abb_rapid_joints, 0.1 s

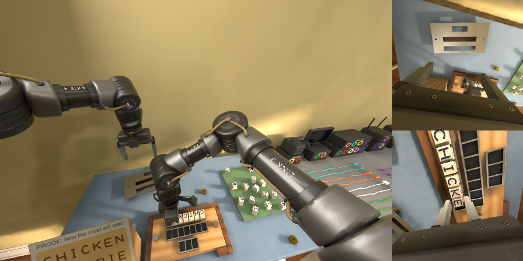R joints 94 -7 -114 100 -65 0 106, 416 25 59, 1 0 -100, -100 0 -1, 31. L joints 116 10 -117 77 -75 29 155, 597 139 263, 0 0 -100, 0 -100 0, 110. Torso joints 801. Base. Camera 138 -17 658, 83 -16 -54, -19 -98 0
T_ROB_R: MoveAbsJ [94.4,-7.1,-114.0,99.7,-65.3,0.0,105.8], vmax, fine, tool0;
T_ROB_R: g_MoveTo 30.7;
T_ROB_L: MoveAbsJ [115.7,10.4,-116.5,77.2,-74.7,29.3,154.8], vmax, fine, tool0;
T_ROB_L: g_MoveTo 110.0;
Set_torso [801.4];
Set_base [0.0,0.0,0.0];

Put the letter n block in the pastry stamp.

T_ROB_R: MoveAbsJ [98.0,-3.9,-112.7,104.9,-65.7,1.9,109.5], vmax, fine, tool0;
T_ROB_L: MoveAbsJ [115.8,10.2,-116.5,77.0,-74.8,29.5,154.8], vmax, fine, tool0;
Set_torso [800.5];
